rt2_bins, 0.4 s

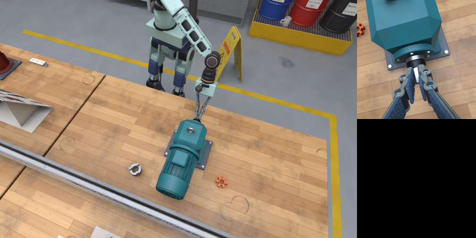R 461 494 167, 45 9 -89, 21 -98 1, 9. Base. Camera 979 695 1018, -44 -27 -86, -53 85 0

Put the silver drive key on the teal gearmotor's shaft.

0 128 128 125 128 128 128 255 128 128 128
